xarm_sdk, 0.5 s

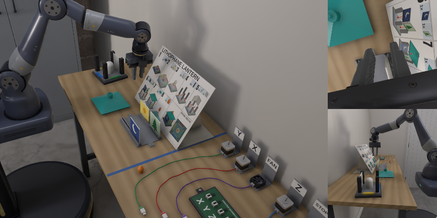R 552 -153 177, -2 17 -99, 100 3 -1, 26. Base. Camera 71 -1211 850, 41 69 -59, 88 -48 5
arm.set_servo_cartesian([551.6, -152.9, 176.7, -179.4, -9.9, 91.6])
arm.set_gripper_position(198)
base.move(0.0, 0.0, 0.0)

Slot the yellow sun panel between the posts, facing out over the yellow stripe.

arm.set_servo_cartesian([537.9, -256.6, 151.2, -179.7, -0.6, 90.0])
base.move(-0.1, 0.1, 0.0)
